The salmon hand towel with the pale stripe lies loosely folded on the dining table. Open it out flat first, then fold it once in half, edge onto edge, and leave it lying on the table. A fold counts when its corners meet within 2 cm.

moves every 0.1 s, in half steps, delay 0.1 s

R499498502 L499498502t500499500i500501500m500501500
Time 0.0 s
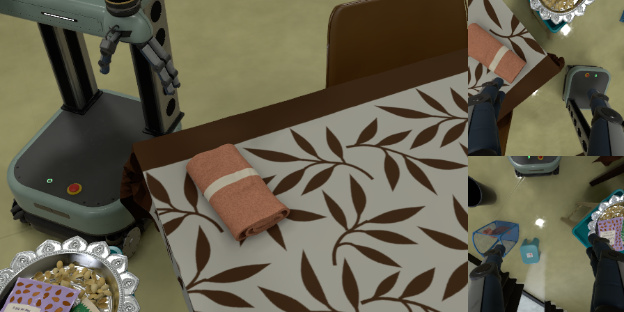C546 R313669441500600500592500460126t500425646i512574647m488574647e314614465 L444670462500600500408500540126t500575645i512426647m488426647e435617484

L503500499500504500500t500488500i500512500m500512500
L509504496499510502500i500512500m500512500
L517508494498520503500t500489500i500511500m500511500
L524514491497530505500t500493499i500511499m500511499
L530518488495538504500t500494500i500511500m500511500
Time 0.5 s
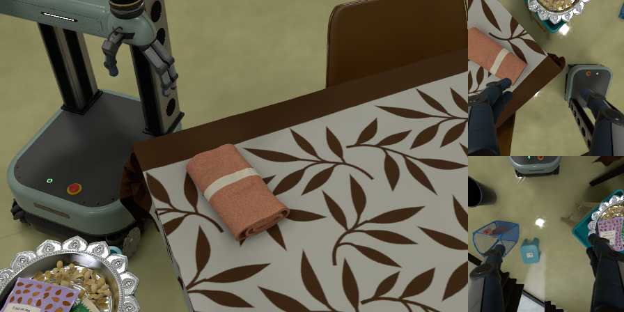C546 R313669441500600500592500460126t500425646i512574647m488574647e314614465 L447671461498600499412499548103t500561646i512441647m488441647e438618483

L536520486495542504500t500494500i500511500m500511500
L539520486494546506500t500494500i500512500m500512500
L540522484494546506500t500493500i500512500m500512500
L541522485493546505500t500492500i500512500m500512500
L540522484493546505500t500491500i500512500m500512500
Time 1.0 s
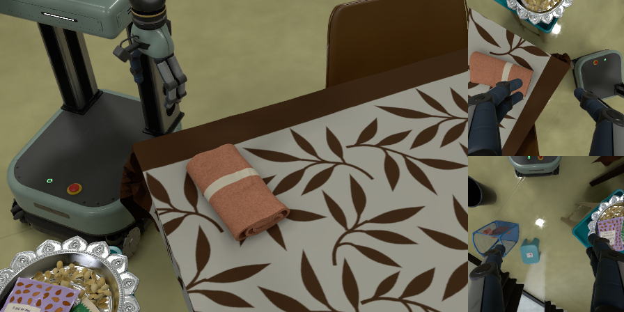C546 R313669441500600500592500460126t500425646i512574647m488574647e314614465 L455676458494600497432498573076t500551646i512459647m488459647e447621481

L539522486493548505500t500491500i500512500m500512500
L539522486491548504500t500491500i500512500m500512500
L540522487491546504500t500491500i500505500m500505500
L541524485491546504500t500489500i500505500m500505500
L540522484491546504500t500488500i500503500m500503500
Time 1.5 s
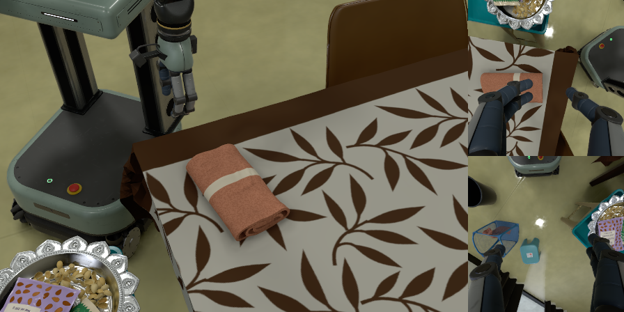C546 R313669441500600500592500460126t500425646i512574647m488574647e314614465 L463681455489599494460501592049t500538646i512472647m488472647e457626479

L540522484489546503500t500495500i500501500m500501500
L539522486489546503500t500494499i500507499m500507499
L539522486489546503500t500495500i500501500m500501500
L540522484487546502500t500491498i500506499m500506499
L541522485487546502500t500499500i500499500m500499500
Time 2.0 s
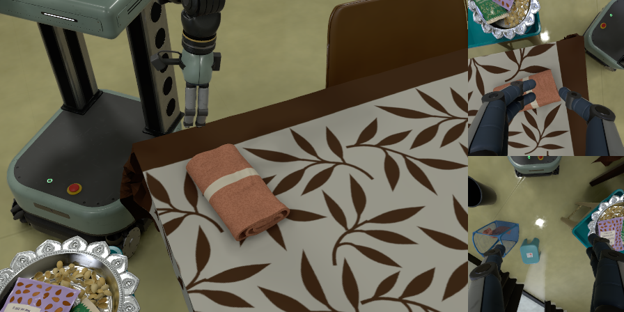C546 R313669441500600500592500460126t500425646i512574647m488574647e314614465 L471686451484598491493508599033t500526645i512476646m488476646e467630477

L539522486487546502500t500500501
L539522486487546502500t500501501
L539522486486546501500
L540522484486546501500i500499500m500499500
L540522484486546501500
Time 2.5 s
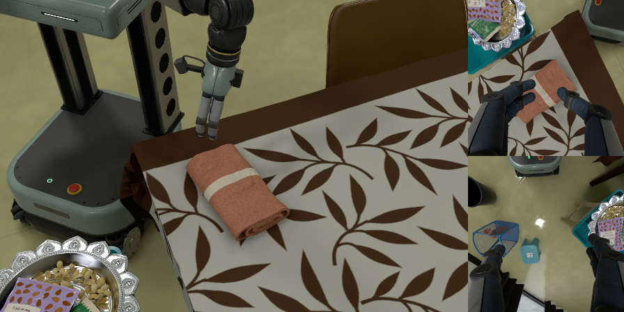C546 R313669441500600500592500460126t500425646i512574647m488574647e314614465 L480692448479597488525518595033t500526646i512476646m488476646e477635474

L541522485486546501500
L539522486486546501500
L539522486484544500500
L539522486484544500500
L540522484482544499500
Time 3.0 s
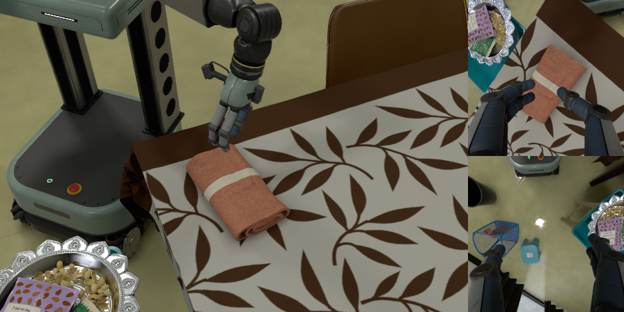C546 R313669441500600500592500460126t500425646i512574647m488574647e314614465 L488697444474595485554527580034t500526646i512475646m488475646e487640472

L540522484482544499500
L541522485482544499500
L538520487482542499500
L533518487484538500500
L525514489487530499500
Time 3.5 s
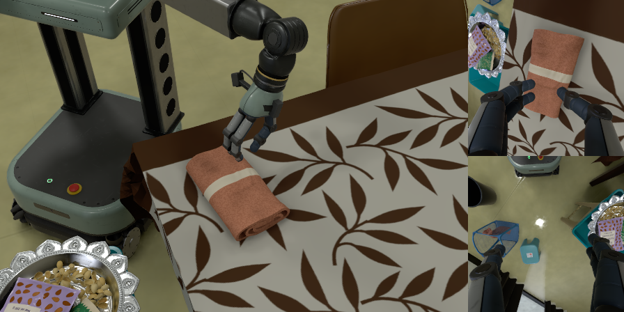C546 R313669441500600500592500460126t500425646i512574647m488574647e314614465 L496702441469593483575535556034t500526646i512475646m488475646e498645470

L518510492491522499500
L512506495494514499500
hold
hold
hold
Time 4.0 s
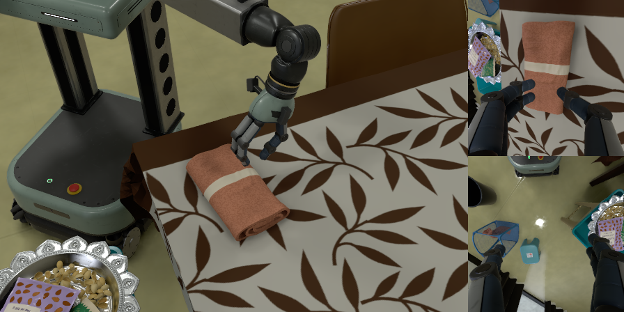C546 R313669441500600500592500460126t500425646i512574647m488574647e314614465 L499703440467593482581537546034t500526646i512475646m488475646e501647469

hold
hold
L499496502
L496494502
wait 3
L497500501
L500514504
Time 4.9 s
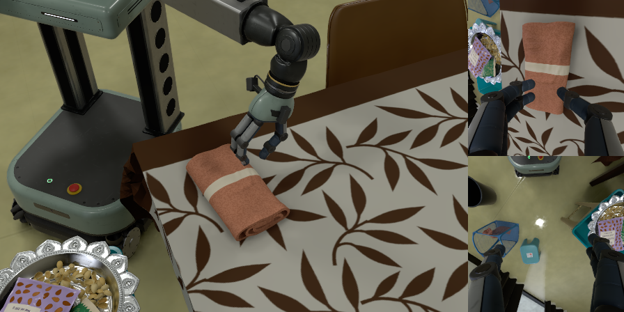C546 R313669441500600500592500460126t500425646i512574647m488574647e314614465 L499703440467593482581537546034t500526646i512475646m488475646e501647469

L499532509
L499552513
L498566515
L499566513
L498562511
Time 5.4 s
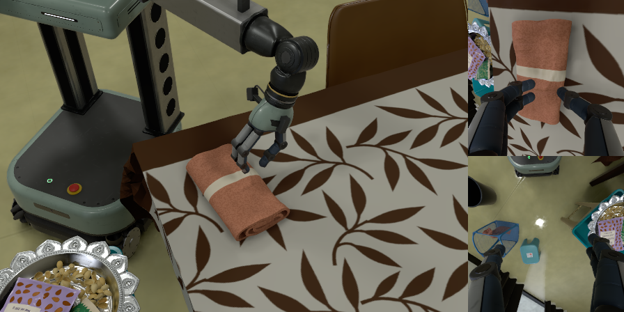C546 R313669441500600500592500460126t500425646i512574647m488574647e314614465 L499714442467593482581538546034t500526646i512475646m488475646e501656471

L499552506
L498542503
L497526501
hold
hold
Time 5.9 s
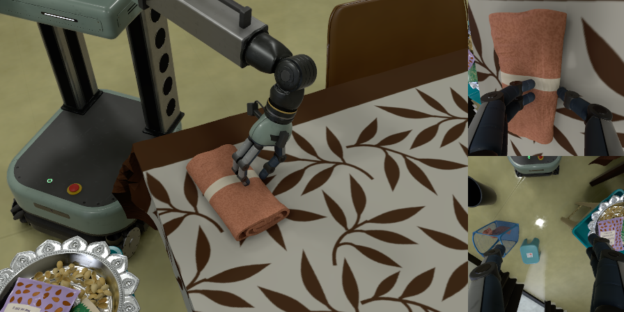C546 R313669441500600500592500460126t500425646i512574647m488574647e314614465 L499722443467593482581537546034t500526646i512475646m488475646e501663471

hold
hold
hold
Lm500499501
Lt500501500i500499501
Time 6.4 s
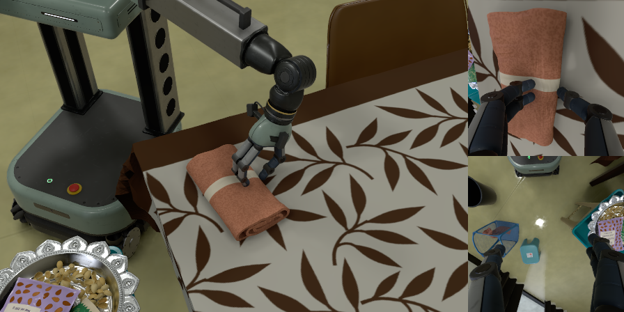C546 R313669441500600500592500460126t500425646i512574647m488574647e314614465 L499722443467593482581537546034t500526646i512475646m488475646e501663471

hold
L500500500
L500502500
L500504500
Lt500501500
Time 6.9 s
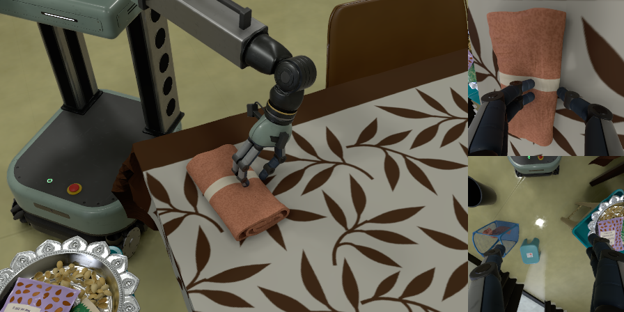C546 R313669441500600500592500460126t500425646i512574647m488574647e314614465 L499722443467593482581537546034t500526645i512474647m488474647e501663471

L497504501
R498500499 Lm500500499
Li500500499
Lm500501499
Lt500503501
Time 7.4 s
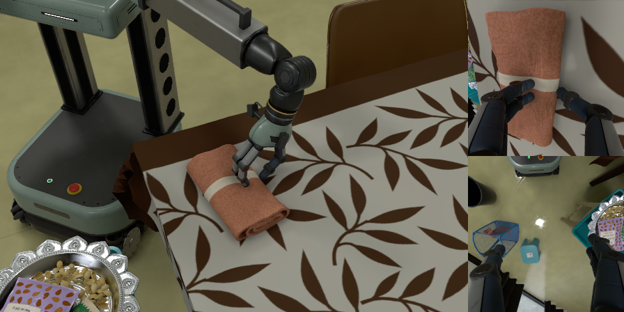C546 R313669441500600500592500460126t500425646i512574647m488574647e314614465 L499722443468593482581537546034t500525645i512474646m488474646e501663471

Li500501500m500501500
hold
hold
Lt500503501
hold
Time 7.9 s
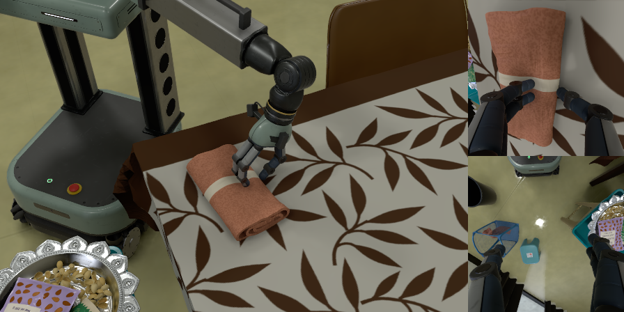C546 R313669441500600500592500460126t500425646i512574647m488574647e314614465 L499722443468593482581537546034t500525645i512475646m488475646e501663471

Lt500504501
hold
hold
Lt500504502m500501501
L498502499t500498501i500505500m500505500
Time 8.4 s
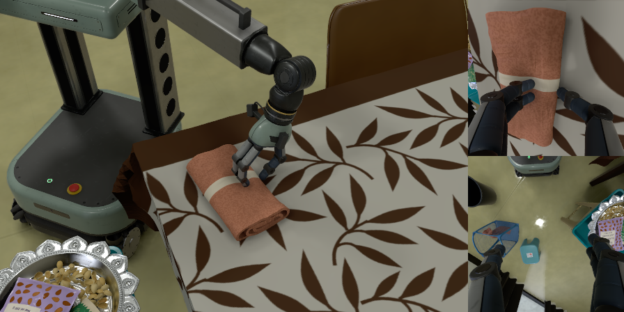C546 R313669441500600500592500460126t500425646i512574647m488574647e314614465 L499722443468593482581537546034t500526645i512475646m488475646e501663471

L498498499t500496501
L498494499t500495500i500505500m500506500
Lt500495500i500505500m500505500
Lt500494500i500505500m500505500
L499496502t500495500i500505500m500506500
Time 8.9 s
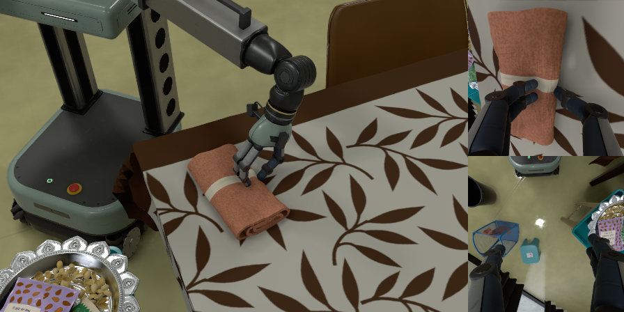C546 R313669441500600500592500460126t500425646i512574647m488574647e314614465 L499722443467593482581537546022t500519646i512481647m488481647e501663471

Lt500494500i500505500m500506500
Lt500494500i500506500m500506500
Lt500494500i500506500m500506500
Lt500494500i500506500m500507500
Lt500494499i500507499m500507499
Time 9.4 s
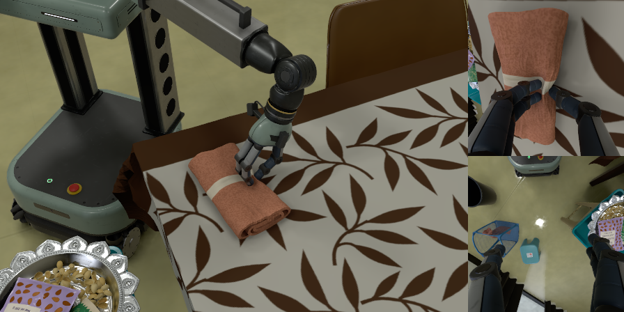C546 R313669441500600500592500460126t500425646i512574647m488574647e314614465 L499722443467593482581537546008t500512646i512486648m488487648e501662471

Lt500494500i500507499m500508499
Lt500493499i500507499m500509498
Lt500493499i500507499m500503498
L501498503t500498498i500508499
L514496508t500492496i500507497m500508497
L529492517t500483491i500513493m500516494
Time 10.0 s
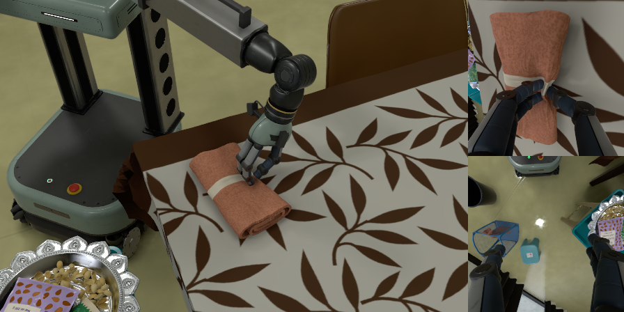C546 R313669441500600500592500460126t500425646i512574647m488574647e314614465 L499721443467593482581538546003t500510647i512491648m488489647e501662472

L547490527500500496500t500475486i500518490m500521491
L559490534502500489500t500474485i500519490m500521490
L567492539501500482500
L576496544501500478500
L581496548502500476500
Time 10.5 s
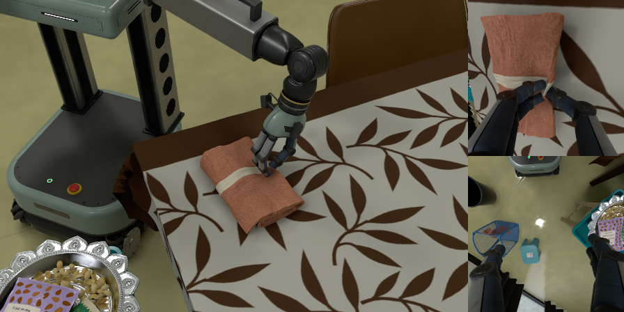C546 R313669441500600500592500460126t500425646i512574647m488574647e314614465 L510720449473595482583532546000t500507646i512492647m488492647e508660477

L581498548502500476500
L578498545504498477500
L569498540503500479500
L557498533504500481500
L541498524502500485500
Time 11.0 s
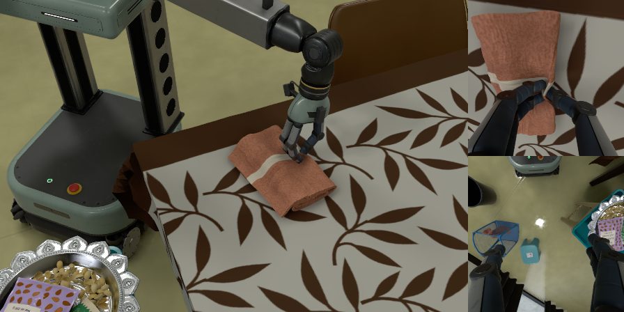C546 R313669441500600500592500460126t500425646i512574647m488574647e314614465 L526721458488598484587518546000t500508646i512492647m488492647e514659484

L524498514
hold
hold
hold
hold
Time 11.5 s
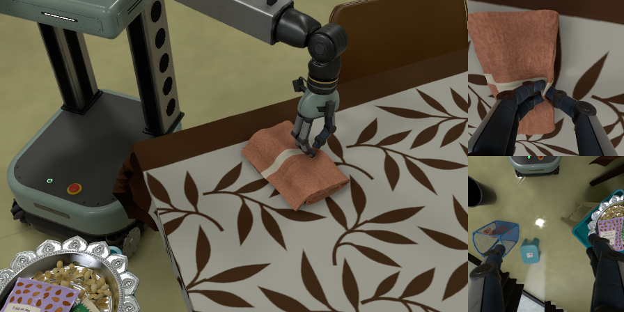C546 R313669441500600500592500460126t500425646i512574647m488574647e314614465 L531721461493599485587513547000t500508646i512492647m488492647e515658485

Lt500476486i500518491
Lt500485491i500510494m500511494
Lt500503498i500495499m500496499
Lt500516500i500485500m500485500
Lt500519500i500483500m500483500
Lt500517501i500484501m500485501
L497496501t500507500i500488500m500493500
Lt500501500m500498500
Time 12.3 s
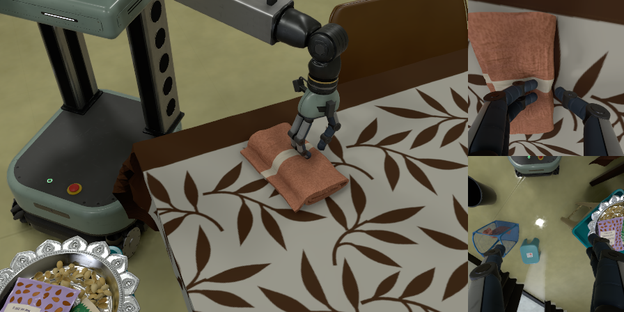C546 R313669441500600500592500460126t500425646i512574647m488574647e314614465 L531721461493599485587513547034t500526646i512475646m488476646e515659485

Li500495500
Li500501501
Li500504501
Li500505500
L499494502
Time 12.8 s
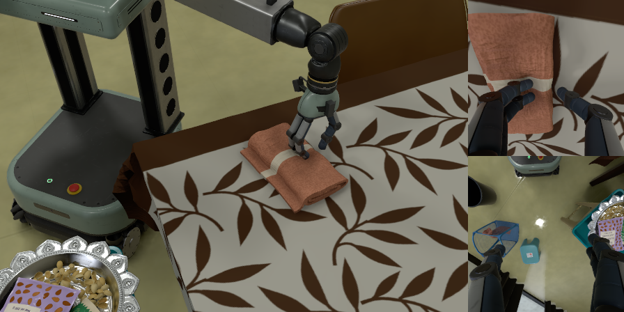C546 R313669441500600500592500460126t500425646i512574647m488574647e314614465 L531721461493599485587513547035t500526645i512473647m488475646e515658485

L499480502
L497464501i500501500
L490448497
L478440490503500499500
L454444475506500497500
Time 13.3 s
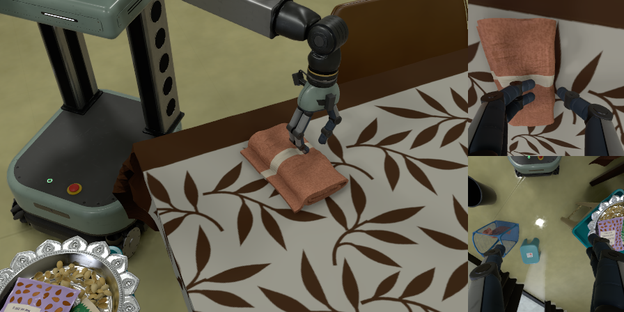C546 R313669441500600500592500460126t500425646i512574647m488574647e314614465 L530714460493599485587513547034t500526645i512475646m488475646e514653484

R497498501 L429454463512498495500
L409464454516498493500
L402468450516498493500
L407474453516498493500
L418478459515498495500
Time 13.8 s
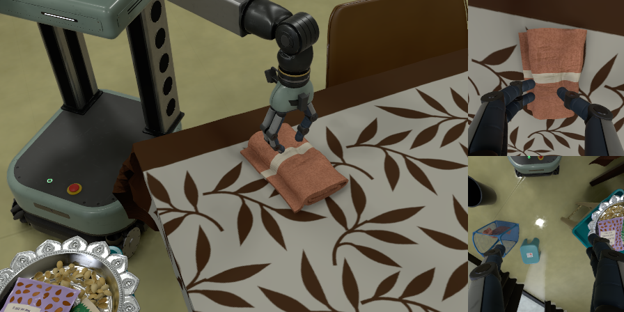C546 R313669441500600500592500460126t500425646i512574647m488574647e314614465 L513706451498600495587505549034t500526645i512475646m488475646e497646473

L436482467512500495500
L453486477
L472490488
hold
hold
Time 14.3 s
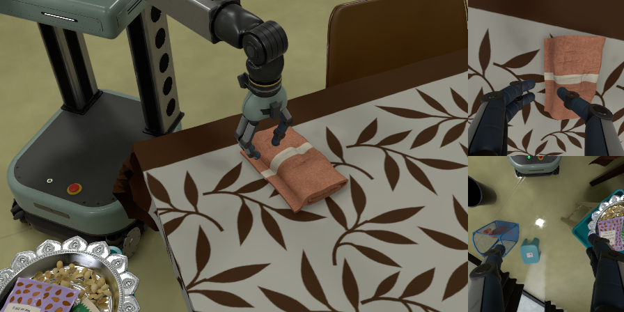C546 R313669441500600500592500460126t500425646i512574647m488574647e314614465 L504704447500600500587500549034t500526645i512475646m488475646e488644466

hold
hold
L500516496500498500500
L503536490500496500500t500495499i500503500m500503500
L505560487500494500500t500497500
L506570485500492500500t500494498i500505499m500505499
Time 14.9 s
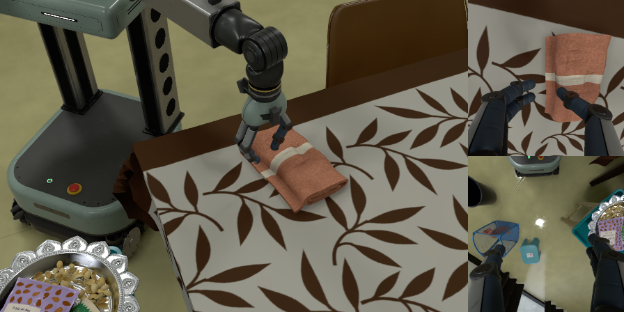C546 R313669441500600500592500460126t500425646i512574647m488574647e314614465 L504709446500600500586500550029t500523645i512477646m488477646e488648465

L505572487t500501500i500501500m500500501
L503566490t500501500m500500501
L502554497t500502501
L500542500
L499526502
